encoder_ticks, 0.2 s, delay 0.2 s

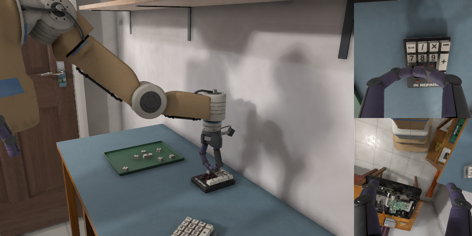R joints 118 -13 -89 90 -84 26 105, 283 26 336, 0 0 -100, 0 100 0, 126, tips 0 -74 146, 0 74 147. L joints 24 35 60 47 66 -84 33, 165 701 34, -1 0 -100, 96 -26 -1, 0, tips 0 7 131, 0 -7 131. Torso joints 600. Base. Camera 740 -11 514, -68 66 -31, 70 72 0
3386,1895,1033,3072,1093,2349,3243,126,0,-74,146,0,74,147,2322,2444,2726,2581,2798,1087,2428,0,0,7,131,0,-7,131,600,0,0,2048

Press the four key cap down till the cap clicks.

3387,1891,1031,3066,1093,2351,3240,126,0,-74,146,0,74,147,2335,2439,2766,2555,2747,1135,2454,0,0,2,127,0,3,125,600,0,0,2048
